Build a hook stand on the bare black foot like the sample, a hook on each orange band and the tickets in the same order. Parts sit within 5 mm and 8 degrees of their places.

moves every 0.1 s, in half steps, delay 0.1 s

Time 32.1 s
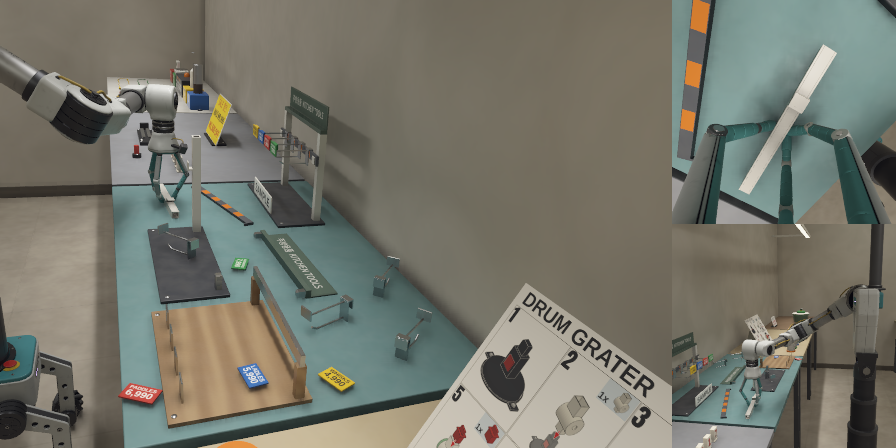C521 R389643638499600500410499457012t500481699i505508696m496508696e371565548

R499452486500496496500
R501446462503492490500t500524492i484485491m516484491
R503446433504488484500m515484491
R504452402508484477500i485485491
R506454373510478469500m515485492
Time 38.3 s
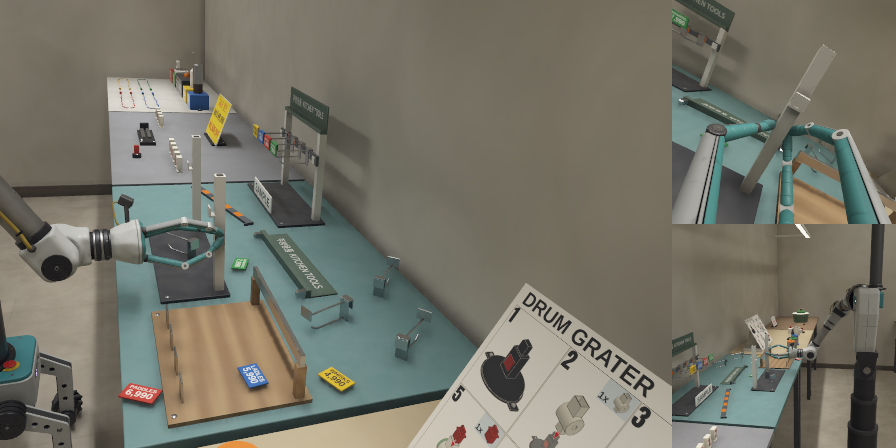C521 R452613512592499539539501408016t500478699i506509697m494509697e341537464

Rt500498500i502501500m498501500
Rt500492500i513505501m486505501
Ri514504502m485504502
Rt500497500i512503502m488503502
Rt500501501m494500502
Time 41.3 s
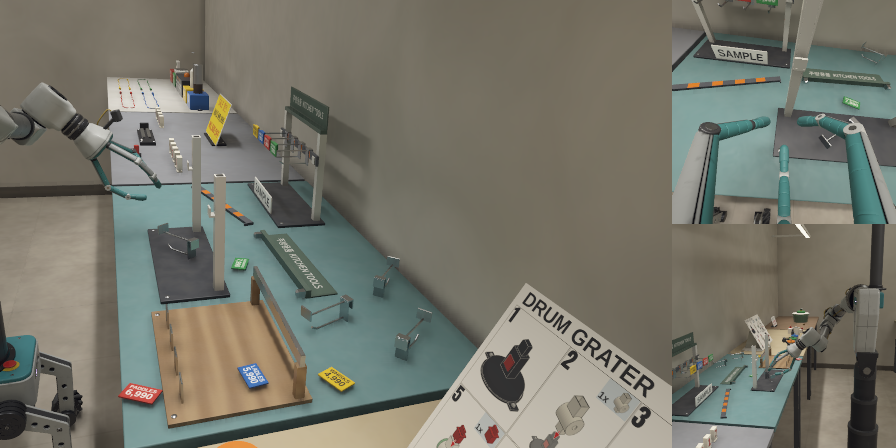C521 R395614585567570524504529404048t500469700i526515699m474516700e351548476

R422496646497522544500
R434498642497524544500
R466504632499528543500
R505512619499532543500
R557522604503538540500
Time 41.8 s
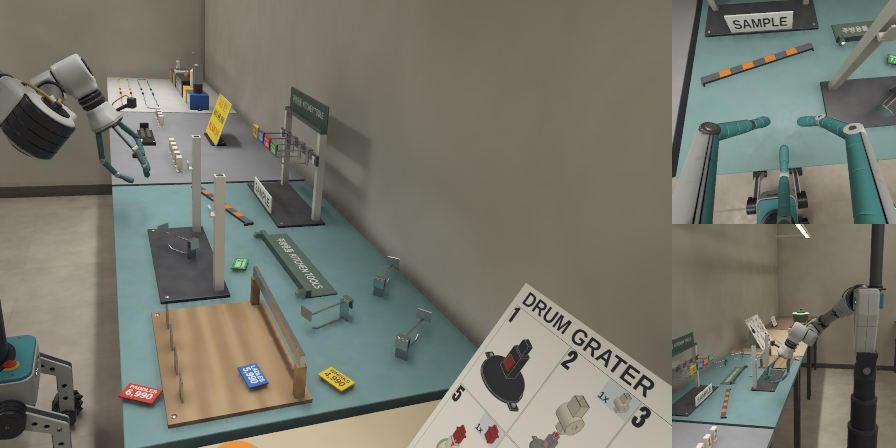C521 R381616616543589512477524406048t500469700i526515699m474516700e368565519

R599532591505542541500
R628536582506546540500
R643540576506548540500
R647540574503550536500
R643540572502548533500
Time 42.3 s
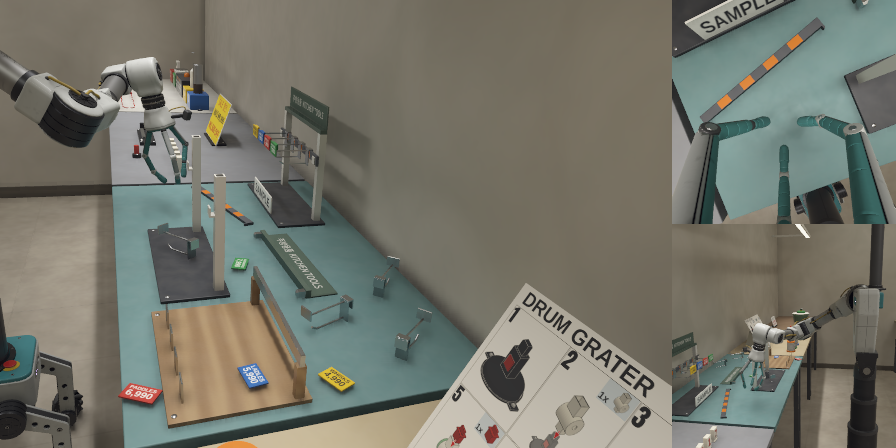C521 R401624631520598505446515417048t500469700i526515699m474515700e372564536

R633536566500544530500e518448633
R617532557498540524500e512442637
R589522542498530517500
R561514527497522510500
R532506513
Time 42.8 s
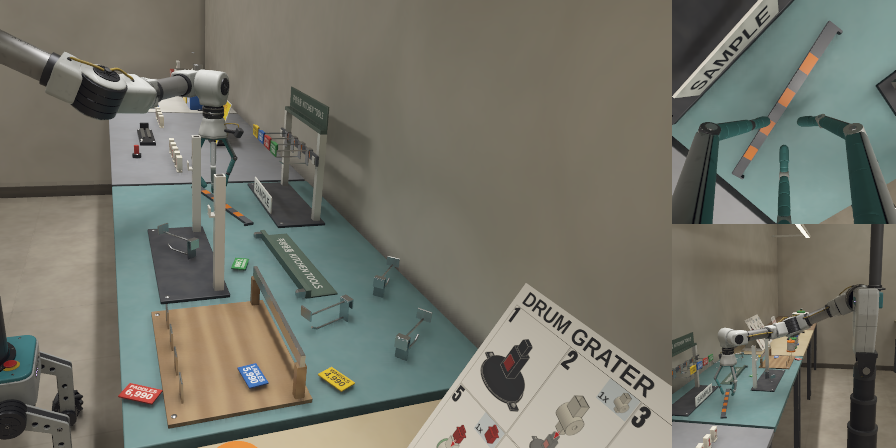C521 R425631643501600500423501437048t500469700i526515699m474515700e374555563

hold
hold
hold
hold
R497500501500500500500
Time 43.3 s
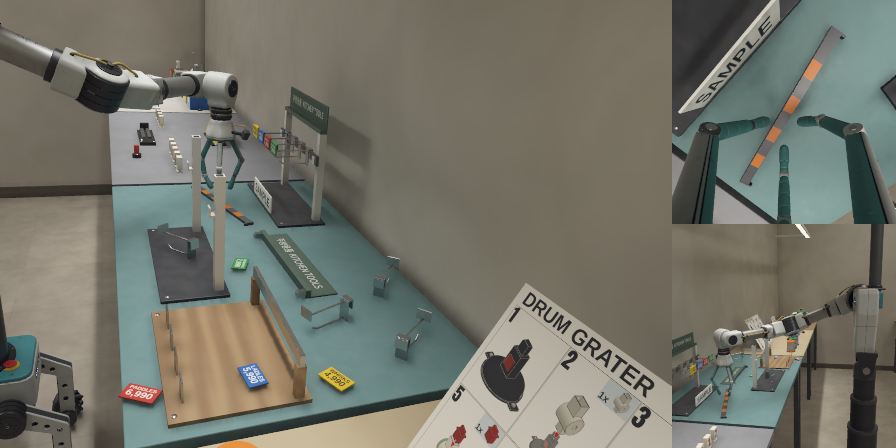C521 R428632644500600500420500439048t500469700i526515699m474515700e374553569

hold
R497498501
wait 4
R498498499
hold
hold
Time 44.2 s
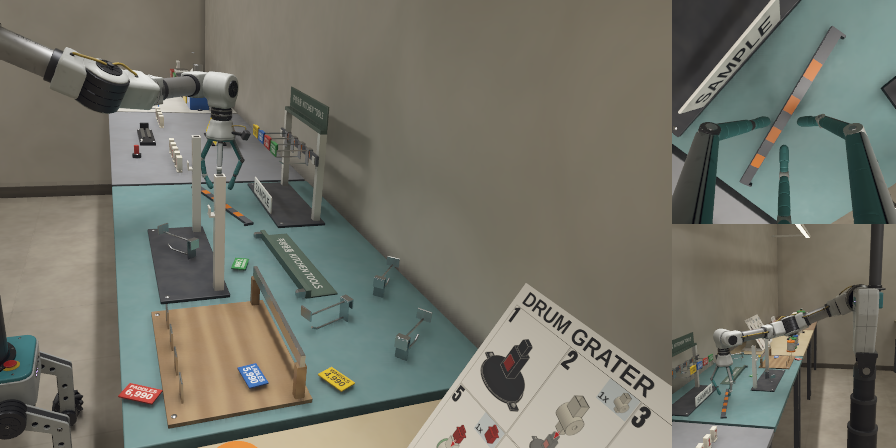C521 R428632644500600500420500439048t500469700i526515699m474515700e374553569

R496508500
R496516500
R496532500
R497540501
R497544501
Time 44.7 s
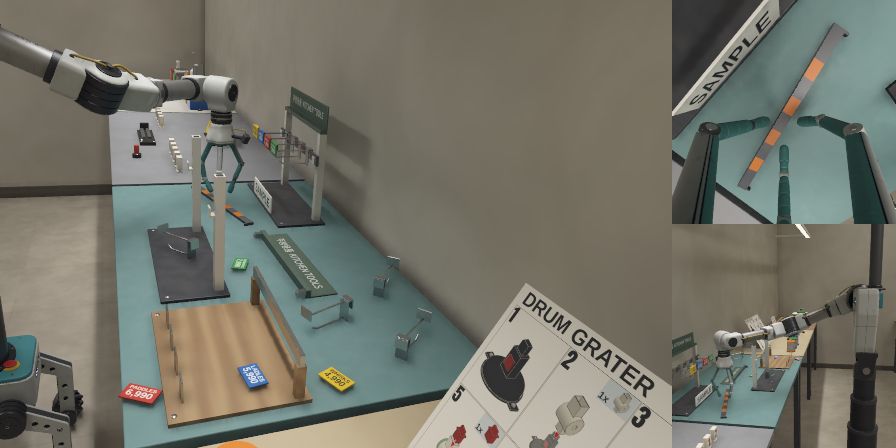C521 R428637644499600500420499439048t500469700i526515699m474515700e373554570

R497540501
R496532500
R496522500
hold
hold
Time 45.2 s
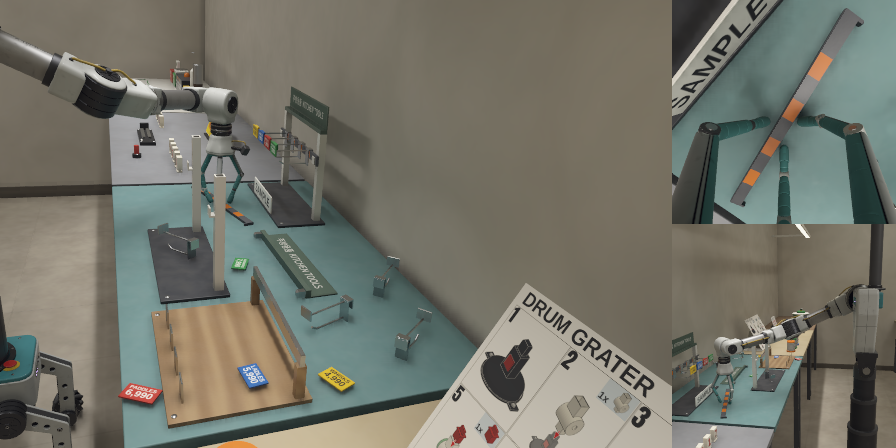C521 R428643644499600500420499439048t500469700i526515699m474515700e371556572

R497500501
Rt500506500i496498500m505497500
Rt500512500i491495500m510494500
Rt500513500i490494500m510494500
Rt500502500i499500500m501499500
Rt500511496i487492495m513492495
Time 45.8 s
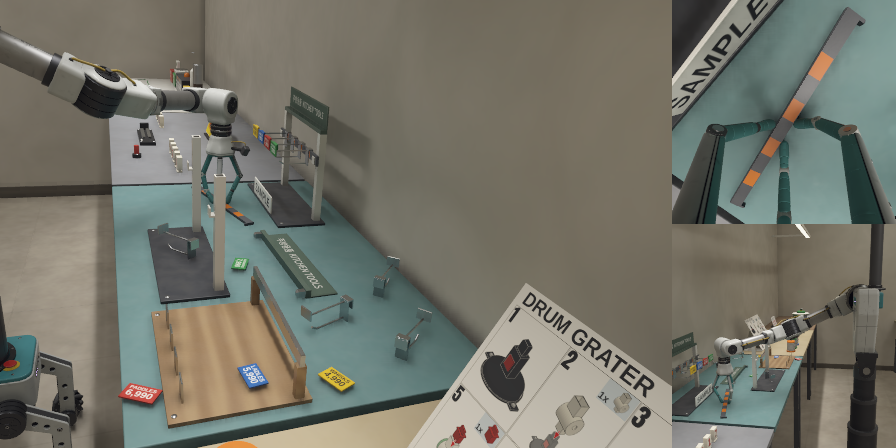C521 R428643644500600500420500439030t500479700i519511700m481511700e371556572

R496500498498502499500t500522491i474484488m526483488
Rt500530487i467479483m534478483
Rt500529488i474481486m526480485
R496502498500500500500t500526491i479481489m522481488
Rt500526491i478481488m523480487
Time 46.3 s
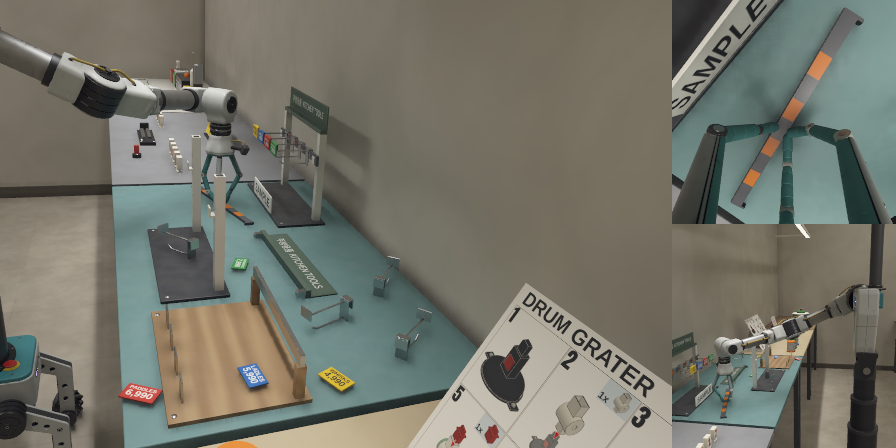C521 R428643644500600500420500440011t500485696i504509694m496509695e371556572

hold
hold
R498494499t500524491i480482489m521481488
R496480498t500524492i481482490m520482489
R497454496
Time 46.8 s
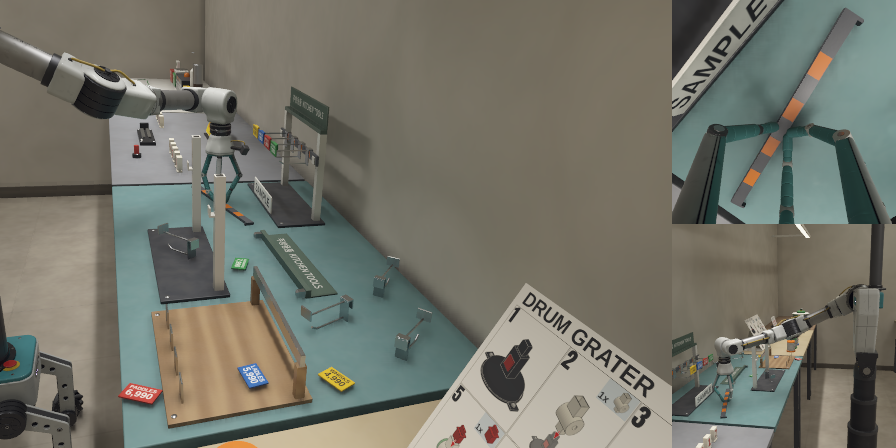C521 R428643644500600500420500440010t500484697i504509695m496509696e371557572

R496426491t500523492i482483490m519483489
R495402479501500498500t500522492i484485491m517484490
R494388465t500520493i486486492m515486492
R493372450502500496500t500519494i488487493m513486493
R492354443t500518494i489487494m512487493
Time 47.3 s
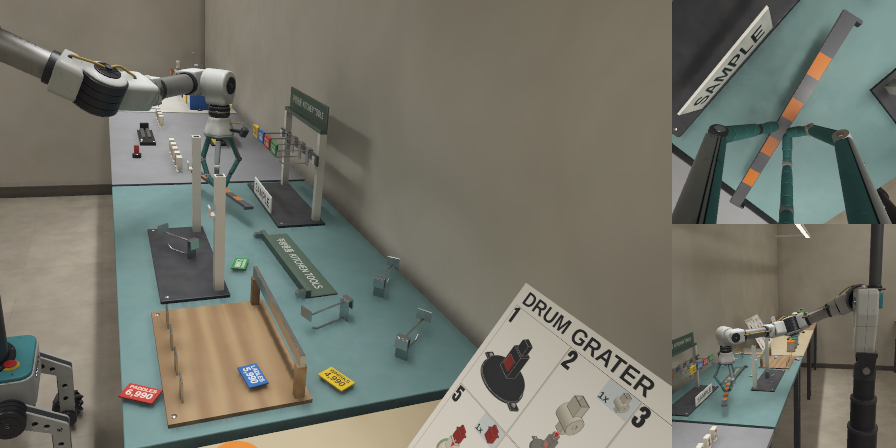C521 R428627640501600500420501440010t500484698i504508695m496508696e375554564

R492344436500500496500i489488494
R493338434500500496500t500517494i490489494m511488494e532438426
R493338434t500516495i491489495m510489495e533412423
R491340433501500498500e533392420
R490342431502500496500i492489495m509489495e528374415
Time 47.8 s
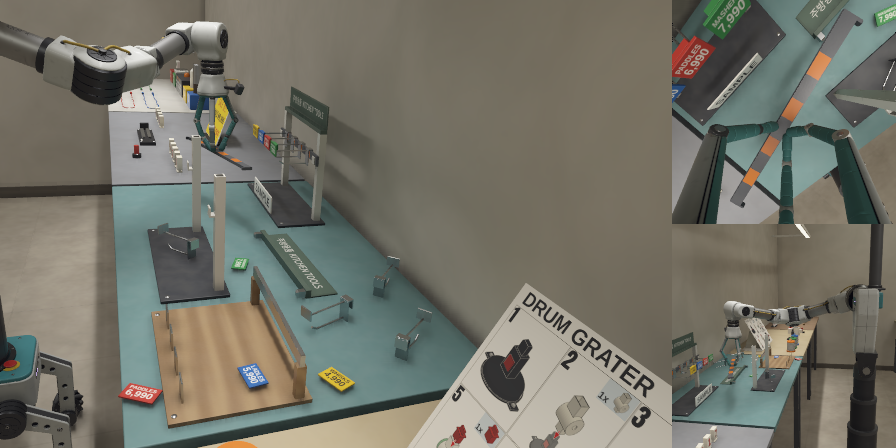C521 R427592625505600502420505440010t500484698i504508695m496508696e383539544

R490350426501500494500
R488372414503502490500t500515495i492490496
R488400397506504485500i493490496m508490495
R488438372511504476500
R488468352513506468500
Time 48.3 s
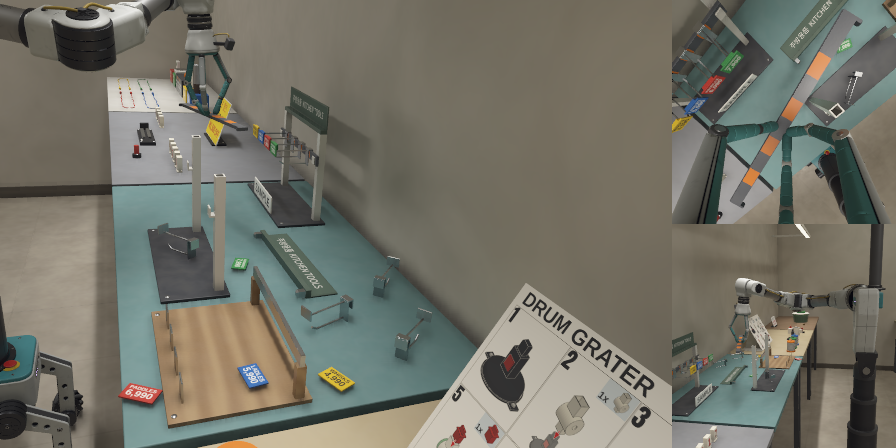C521 R426569610512599504420512441010t500484698i504508696m496508696e384525528

R485492337515506465500
R484504329517508461500
R484510329517508461500
R485512328518508460500
R484512329519508460500
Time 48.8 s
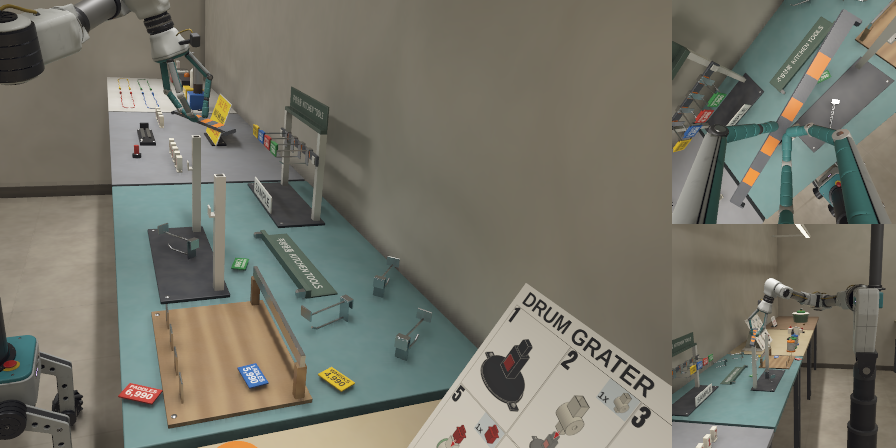C521 R426568576538592514424539448010t500484698i504508695m496508696e368527488

R485514332519508460500
R485516344520508459500
R489520366520508456500
R490524406522506455500e349414435
R493530446521504457500e398446462
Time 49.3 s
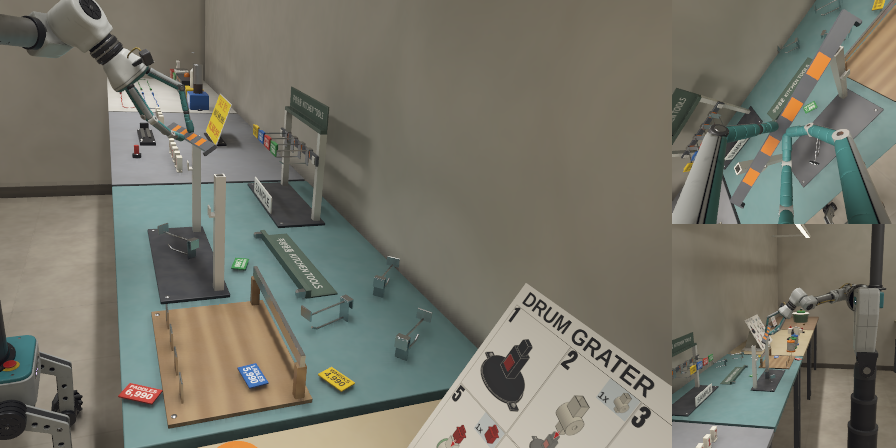C521 R426571544564573523437567461010t500484698i504508695m496508696e330513455

R493534476522502460500
R494538494521502461500
R493542508521502461500
R495544518522502460500
R498548524523502458500
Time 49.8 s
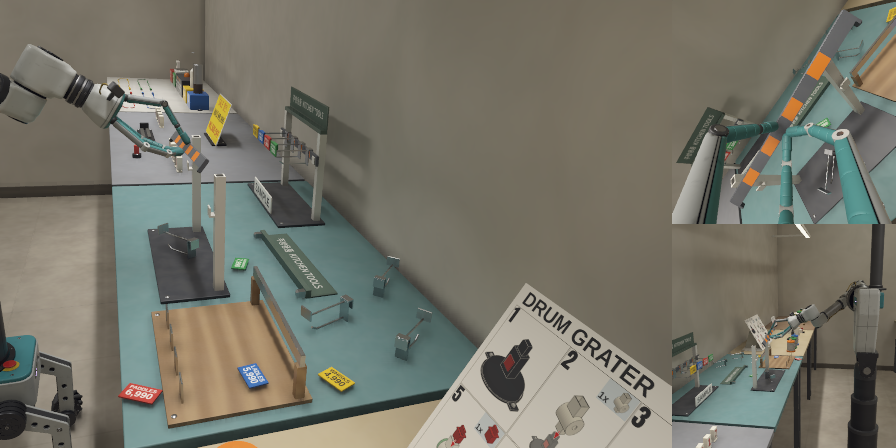C521 R427577539582548530458587474010t500484698i504508695m496508696e317509450

R502552529527502451500
R503556531532500447500
R502554533532498447500
R501550532531496451500
R499536527524496461500
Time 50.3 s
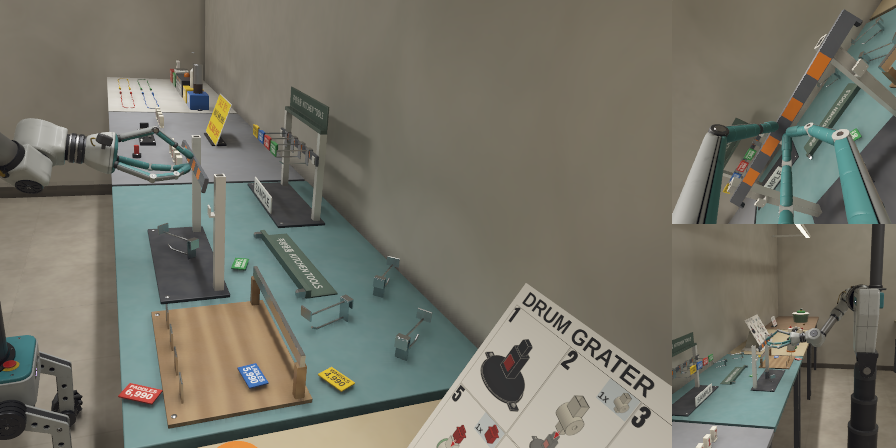C521 R429587544593511534491599493010t500484698i504508695m496508696e331521456

R497524521517498473500
R496510511509500484500
R496502507
hold
hold
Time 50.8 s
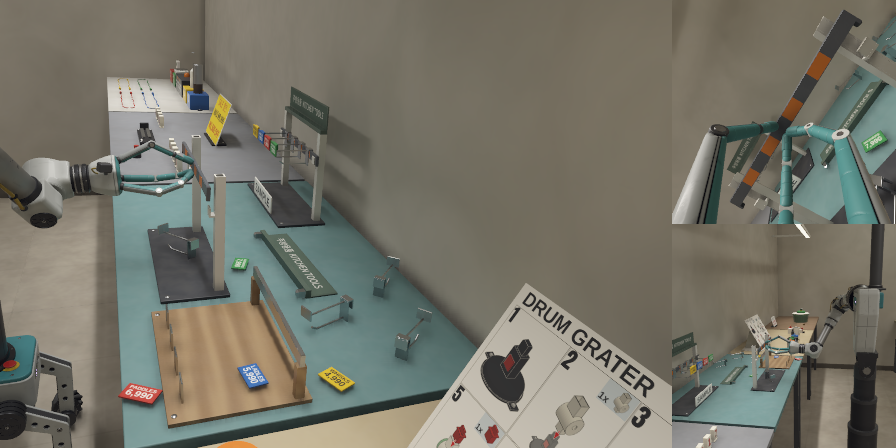C521 R429590547593493535507600503010t500484698i504508695m496508696e342532463

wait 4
R496494503
hold
hold
hold
R503500504502500496500
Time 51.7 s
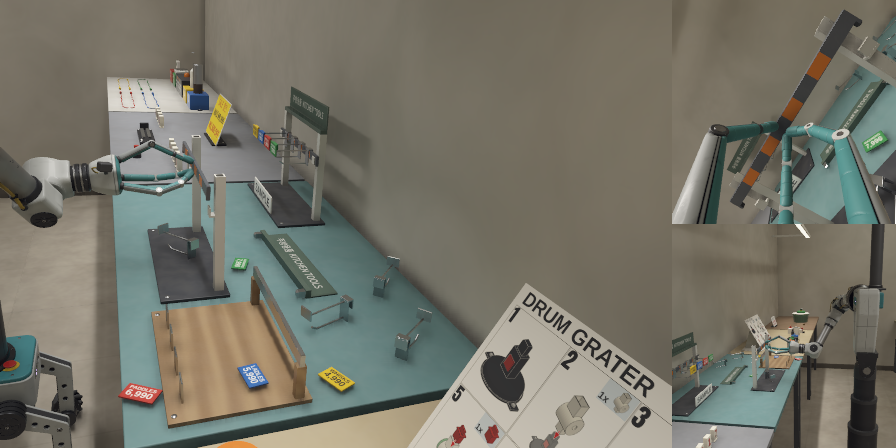C521 R429590548593493535507600503010t500484698i504508695m496508696e342531463

R506504506503500495500e517508514
R513512509503500490500
R518516510504502489500
R513518509504502489500
R508518507
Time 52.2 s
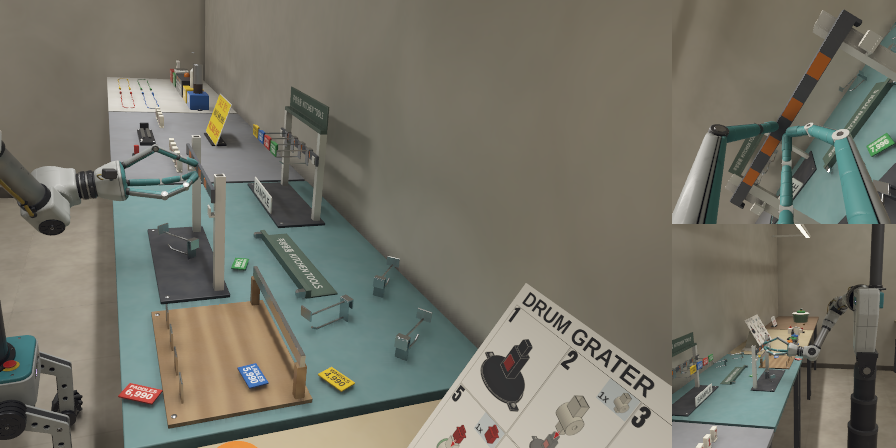C521 R432593549593487535512599505010t500484698i504508695m496508696e346535468

R502520505
R498524504
R496526503498500504500
R496526500497500505500
R494520499497500505500
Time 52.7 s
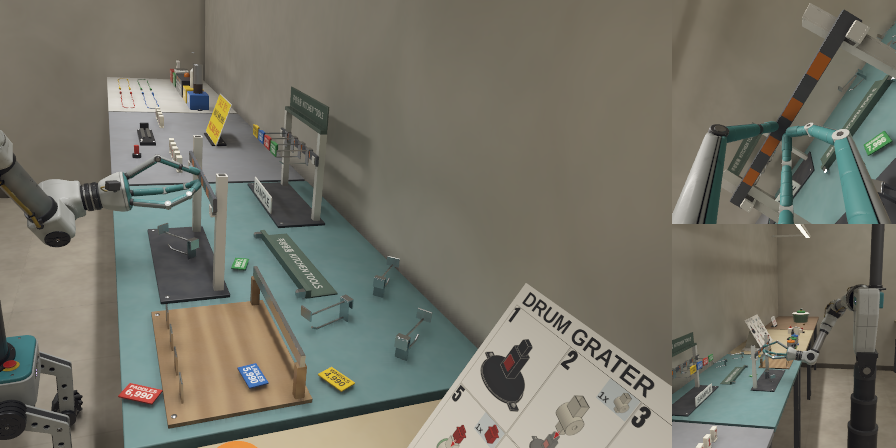C521 R433598549593486534513599505010t500484698i504508695m496508696e348539470

R493516501497500505500
hold
hold
R497498501
hold
hold
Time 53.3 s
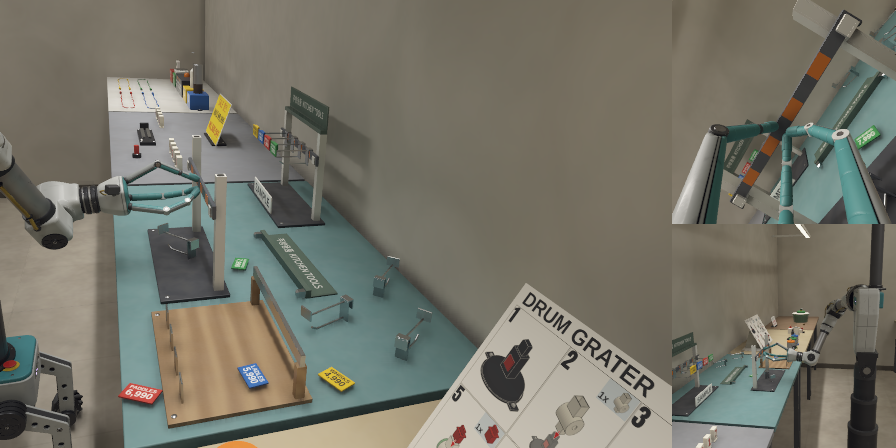C521 R432601549593489534510599504010t500484698i504508695m496508696e348539470

Rt500513496i495491497m506491497
Rt500503499i504497500m496497500
Rt500493501i515503503m485503503
Rt500489502i519506504m481506504
Rt500489502i518507504m482507504
Ri507504501m491504501
Rt500499500i501501500m498501500
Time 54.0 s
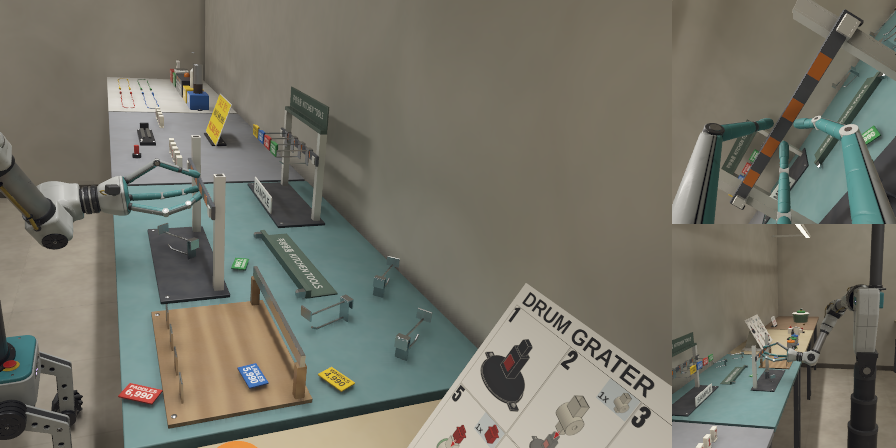C521 R432600549593489534510599504040t500474700i523513700m477513700e348539470

Rm502499500
R489498499t500506500i496497500m505497500
R476500494i496497500m505497500
R460502490501500503500t500506500i496497500m505497500
R446504486501500510500t500502500i499499500m502499500
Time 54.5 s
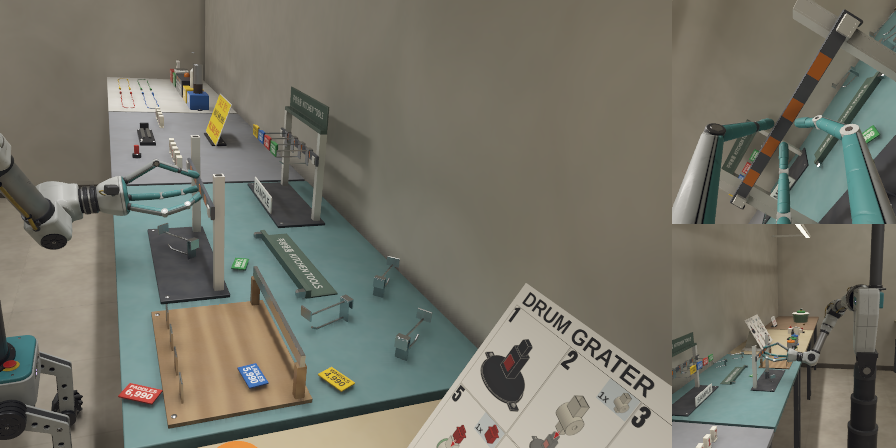C521 R431601549593489534510599504035t500477700i521512700m479512700e348539470

R448504492504500523500t500506498i493496498m507496498
R458506502506502540500t500501500i498499500m502499500
R470506513509504555500i499500500
R476506523511506568500i501501501
R477506529511510575500t500499500
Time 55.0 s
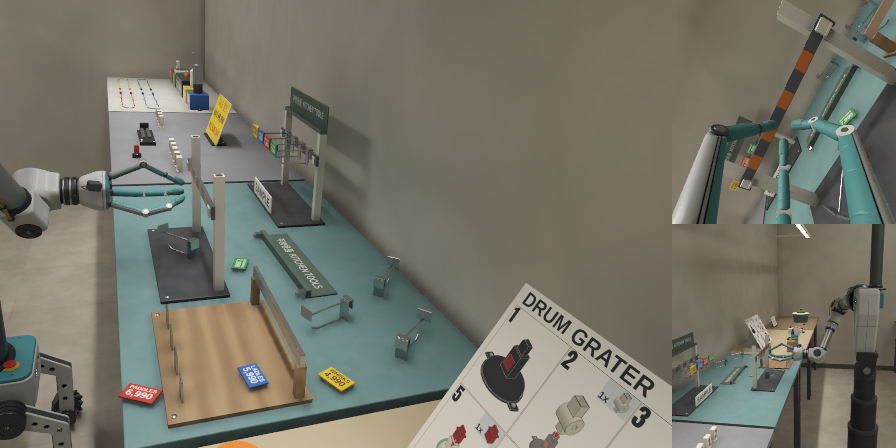C521 R423604548594510533487599507026t500481700i517510699m483509700e341532463

R476506530511514579500
R478506531511518579500
R480508532509522580500
R482510533507526579500
R482514533504528580500
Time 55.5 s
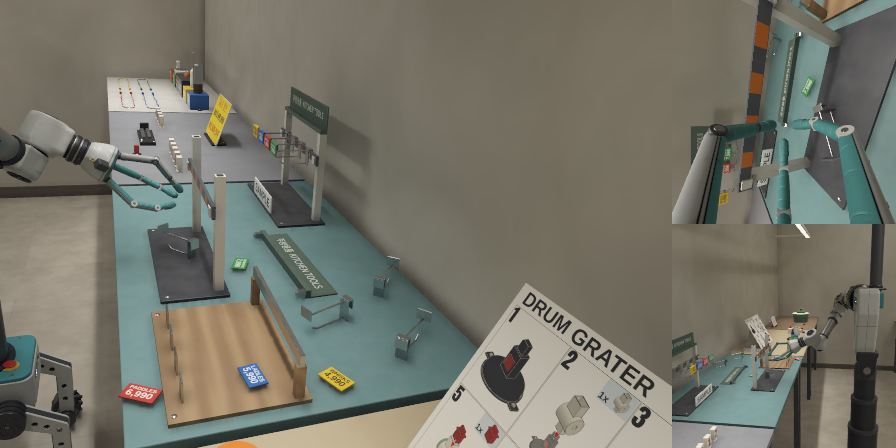C521 R419609552581552526443580518027t500480700i517510699m483510700e337526460

R480518532501532578500e559490537
R478518531498534579500e572490548
R480518532494538577500e586486563
R481520531491540575500e589492574
R484518530487538570500e590490581
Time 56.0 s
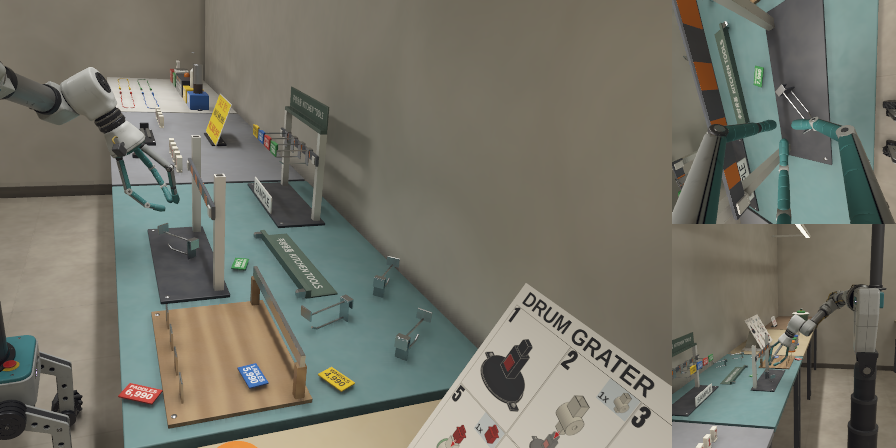C521 R414614558547588513415540535027t500480700i517510699m483510700e349524467

R485516528487534561500
R485512524488528551500
R487508516490522535500
R491504509493514521500
hold
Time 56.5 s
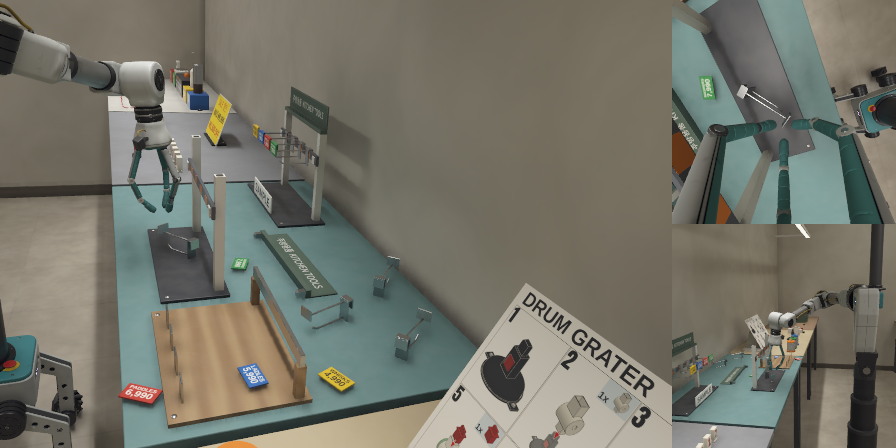C521 R409619562509600499416508553027t500480700i517510699m483510700e365523483

hold
hold
hold
hold
hold
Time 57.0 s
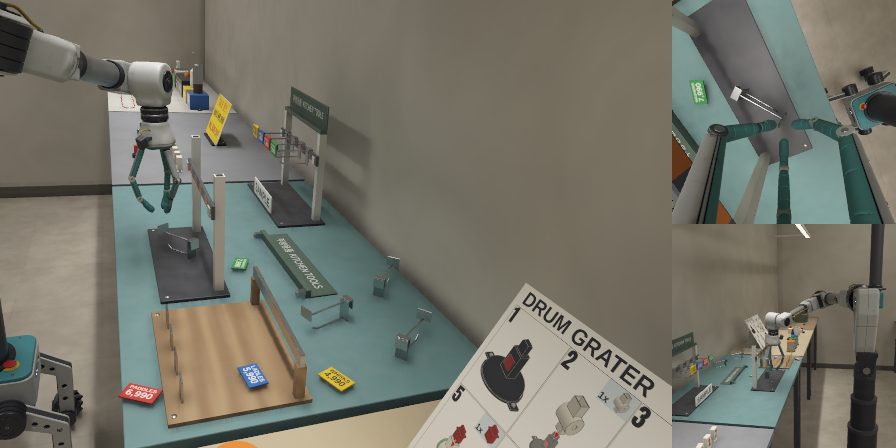C521 R408619562505600497417506556027t500480700i517510699m483510700e366523485

hold
hold
R497500501
hold
hold
hold
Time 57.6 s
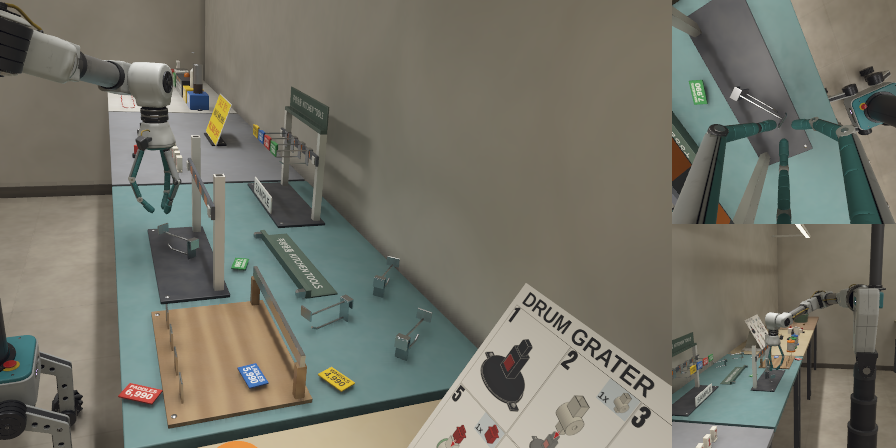C521 R408620562505600497417506556027t500480700i517510699m483510700e366523485

hold
R496506503
R497516501
R497530501
R497540501
R497544501
R497542501
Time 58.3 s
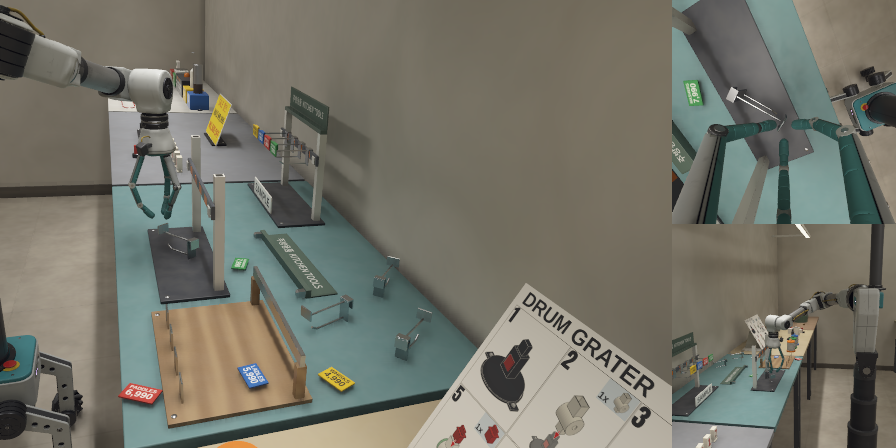C521 R408625562504600497417506556027t500480700i517510699m483510700e367526486

R500532500
R500522500
R497512501
hold
hold
